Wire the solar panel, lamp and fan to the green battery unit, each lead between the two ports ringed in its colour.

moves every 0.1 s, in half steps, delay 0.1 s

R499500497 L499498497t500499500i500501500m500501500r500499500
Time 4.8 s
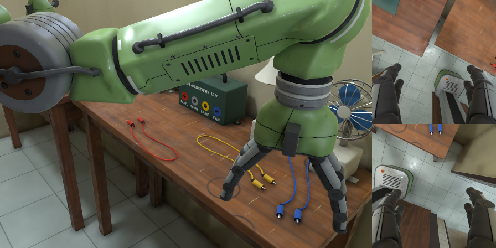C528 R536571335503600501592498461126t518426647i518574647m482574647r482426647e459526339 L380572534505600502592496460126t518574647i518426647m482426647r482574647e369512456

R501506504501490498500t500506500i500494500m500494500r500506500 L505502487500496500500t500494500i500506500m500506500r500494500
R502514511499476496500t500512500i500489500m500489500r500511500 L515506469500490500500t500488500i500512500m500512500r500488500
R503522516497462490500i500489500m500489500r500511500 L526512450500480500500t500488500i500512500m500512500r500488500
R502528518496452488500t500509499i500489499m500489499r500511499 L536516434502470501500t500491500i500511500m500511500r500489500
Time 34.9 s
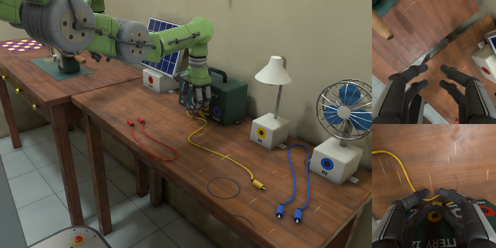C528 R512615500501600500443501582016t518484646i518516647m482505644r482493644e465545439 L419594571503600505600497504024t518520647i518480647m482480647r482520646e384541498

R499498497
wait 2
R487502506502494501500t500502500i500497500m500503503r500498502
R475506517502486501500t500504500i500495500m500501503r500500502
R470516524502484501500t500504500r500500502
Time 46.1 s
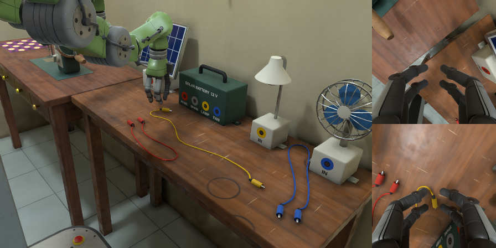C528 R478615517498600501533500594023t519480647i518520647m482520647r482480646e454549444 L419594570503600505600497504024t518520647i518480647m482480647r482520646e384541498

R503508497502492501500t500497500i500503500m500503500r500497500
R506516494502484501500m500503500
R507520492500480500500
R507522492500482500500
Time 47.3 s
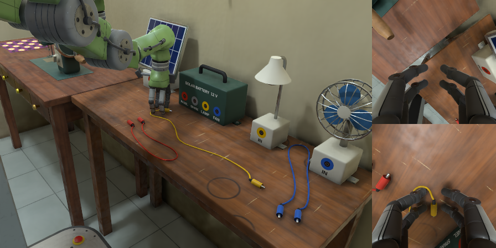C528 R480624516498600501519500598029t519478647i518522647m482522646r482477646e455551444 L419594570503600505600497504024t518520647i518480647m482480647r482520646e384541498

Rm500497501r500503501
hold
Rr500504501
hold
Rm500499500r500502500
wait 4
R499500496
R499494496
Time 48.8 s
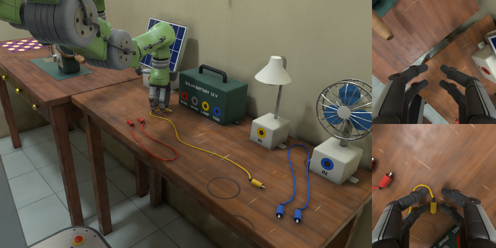C528 R480620516498600502517498598029t519478647i518522647m482520647r482479647e454551441 L419594571503600505600497504024t518520647i518480647m482480647r482520646e384541498

hold
hold
hold
R497504503495504502500m500503500r500498500
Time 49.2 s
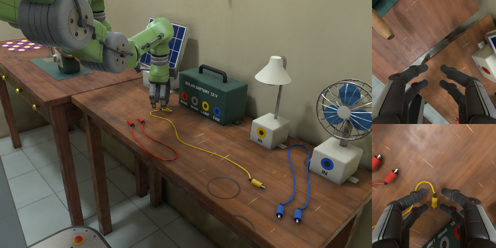C528 R480618515500600505515495599029t519478647i518522647m482520647r482479647e453552440 L419594570503600505600497504024t518520647i518480647m482480647r482520646e384541498

R495508507492508506500
R496516505494506504500
R498522499
R499522496
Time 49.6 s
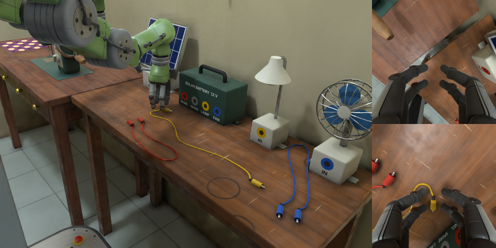C528 R480620517497600501518500598029t519478647i518522647m482522647r482478647e455550444 L419594571503600505600497504024t518520647i518480647m482480647r482520646e384541498

R499514497
hold
R501500498
hold
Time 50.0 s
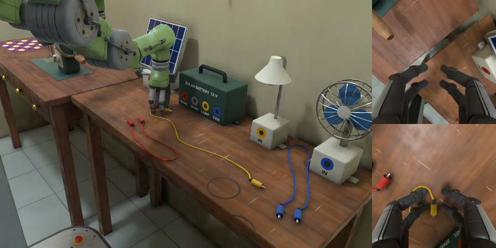C528 R480624516497600501519500598029t519478647i518522647m482522647r482477647e455551444 L419594571503600505600497504024t518520647i518480647m482480647r482520646e384541498

hold
Rr500499499
R499498497
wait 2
Rm500496500r500503501
Rm500496501
hold
Rm500495500r500504501
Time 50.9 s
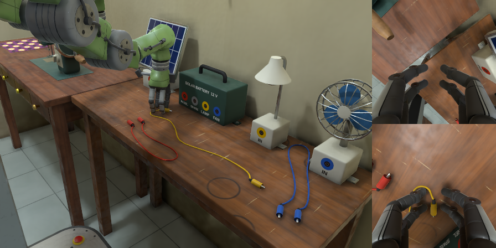C528 R480624516497600501518500598029t519478647i518522647m482520648r482479647e455551444 L419594571503600505600497504024t518520647i518480647m482480647r482520646e384541498

Rm500495500r500504501
Rm500494499r500505500
Rm500494499r500506500
Rm500494499r500507499
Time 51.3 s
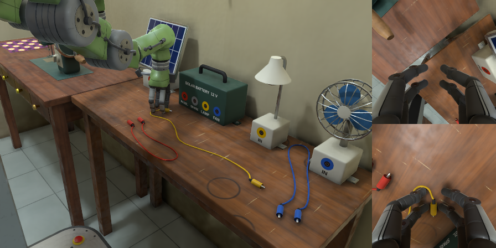C528 R480624516497600501518500598029t519478647i518522647m482514648r482483648e455551444 L419594571503600505600497504024t518520647i518480647m482480647r482520646e384541498

Rm500494498r500507498
Rm500493498r500508497
Rm500492497
hold
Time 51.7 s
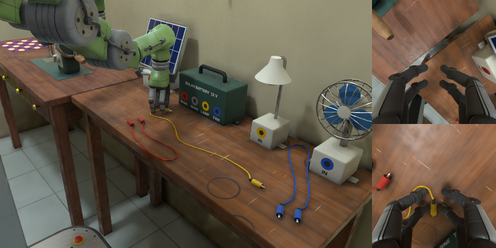C528 R480624516497600501518500598029t519478647i518522647m482512647r482486647e455551444 L419594571503600505600497504024t518520647i518480647m482480647r482520646e384541498

hold
R501502498
R501506498
Rm500492497
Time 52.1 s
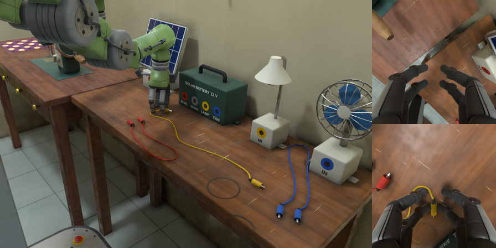C528 R480624517497600501519500598029t519478647i518522647m482512647r482486647e455551444 L419594571503600505600497504024t518520647i518480647m482480647r482520646e384541498

R499506496r500505499
R499506496500500500500
hold
hold
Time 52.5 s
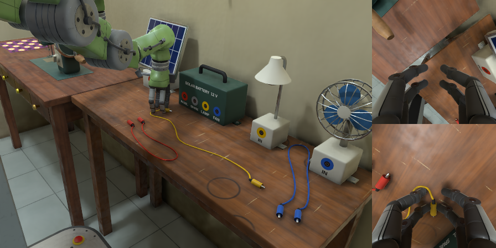C528 R480624517498600501519500598029t519478647i518522647m482511647r482486647e455551444 L419594571503600505600497504024t518520647i518480647m482480647r482520646e384541498

hold
R501500498500500500500r500503499
hold
hold
Rr500505499
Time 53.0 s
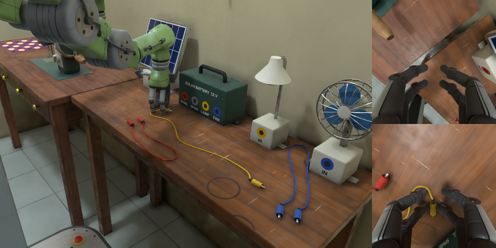C528 R480624517498600500519500598029t519478647i518522647m482511647r482485647e454551445 L419594571503600505600497504024t518520647i518480647m482480647r482520646e384541498

hold
R499498496
R499494497r500504499
R499488497
R501480498r500505498
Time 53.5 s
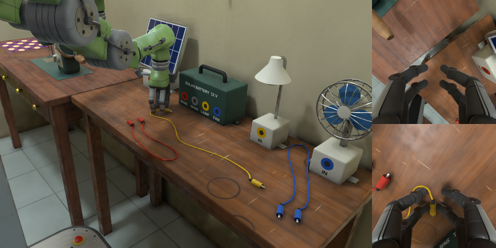C528 R480623517498600500519500598029t519478647i518522647m482510647r482484648e454551444 L419594571503600505600497504024t518520647i518480647m482480647r482520646e384541498

R501474496503498499500
R506464489510490495500m500494498r500506498
R513456475519478490500
R530454451523460483500
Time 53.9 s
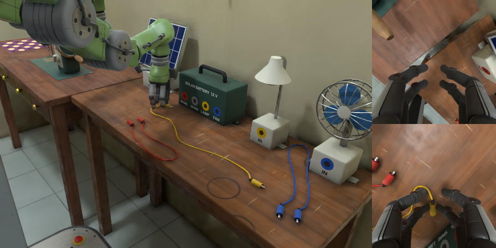C528 R481617515500600506513494599029t519478647i518522647m482510647r482484648e452552437 L419594571503600505600497504024t518520647i518480647m482480647r482520646e384541498

R547462432521444478500
R559478423507436479500
R568494427493434485500
R576510440479432493500
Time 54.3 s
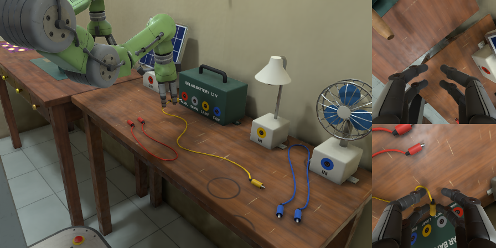C528 R490610503509598519476484596029t519478647i518522647m482510647r482484648e449555423 L419594570503600505600497504024t518520647i518480647m482480647r482520646e384541498

R572520458471438503500
R557520484471454511500
R536516500477472511500
R516506502489488507500
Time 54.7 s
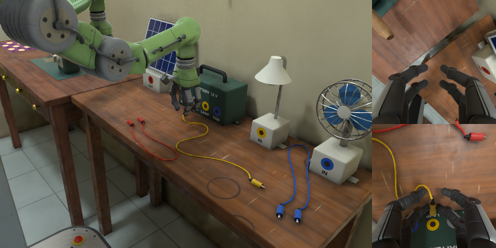C528 R506614494500600502435498576029t519478647i518522647m482510647r482484648e460549432 L419594571503600505600497504024t518520647i518480647m482480647r482520646e384541498

hold
R497498497
hold
hold
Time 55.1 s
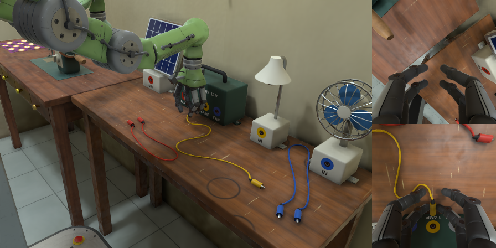C528 R506615494498600499433499574029t519478647i518522647m482510647r482484648e461549433 L419594570503600505600497504024t518520647i518480647m482480647r482520646e384541498

R512498508499494497500
R522498516499488496500
R520498516
R514498509
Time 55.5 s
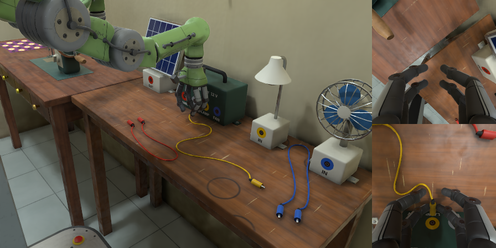C528 R509615497500600499429501570029t519478647i518522647m482510647r482484648e463548436 L419594571503600505600497504024t518520647i518480647m482480647r482520646e384541498

R510496508
R507500505
R507500505
R507498505
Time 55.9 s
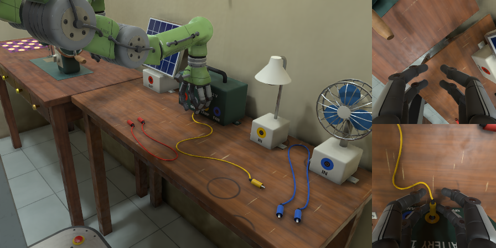C528 R512615499500600499429501570029t519478647i518522647m482510647r482484648e465547438 L419594570503600505600497504024t518520647i518480647m482480647r482520646e384541498

hold
hold
hold
hold
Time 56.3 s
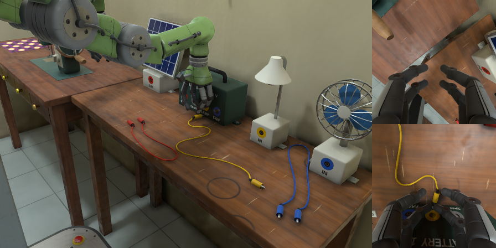C528 R513615499500600499429501570029t519478647i518522647m482505645r482489646e465546439 L419594571503600505600497504024t518520647i518480647m482480647r482520646e384541498

hold
hold
hold
R487496500500512500500t500502500i500498500m500515502r500491501
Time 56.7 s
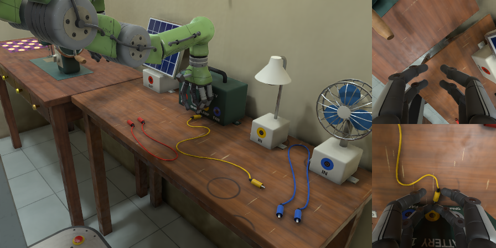C528 R513615499500600499429501570029t519478647i518522647m482505645r482489646e465547439 L419594571503600505600497504024t518520647i518480647m482480647r482520646e384541498

R476494502499524502500
R478498501499526502500
R487502500499524502500r500496500
R494502500499514502500
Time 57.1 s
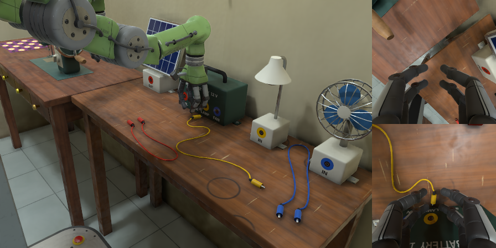C528 R508615500499600498443501582025t519480647i518521647m482519647r482481647e464547438 L419594571503600505600497504024t518520647i518480647m482480647r482520646e384541498

R498500499
hold
hold
R499514496502502501500t500498500i500502500m500503500r500498500
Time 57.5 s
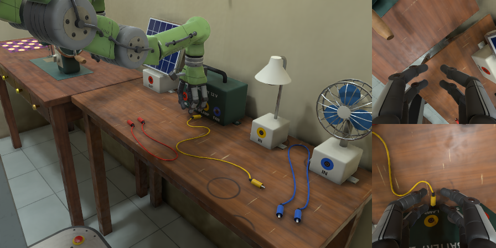C528 R508615500498600498444501583025t519480647i518521647m482520647r482480647e464548439 L419594571503600505600497504024t518520647i518480647m482480647r482520646e384541498

R499530496502504501500t500494500i500505500m500506500r500494500
R499534496502504501500
R501530498
R499522497
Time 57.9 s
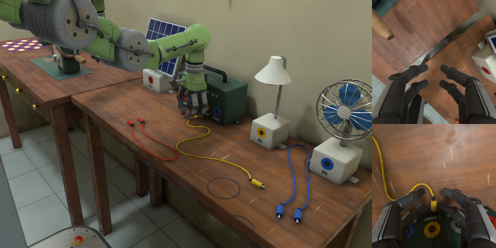C528 R508621499497600499446499584035t519474647i518525647m482525647r482475647e464549438 L419594571503600505600497504024t518520647i518480647m482480647r482520646e384541498

R499514497
hold
hold
hold
hold
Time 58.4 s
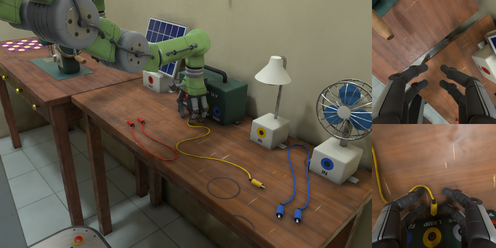C528 R508624499498600499446499584036t519474647i518525647m482525647r482474647e464550438 L419594571503600505600497504024t518520647i518480647m482480647r482520646e384541498

R498500499
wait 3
Rm500492501r500508501
hold
Rm500492501r500508501
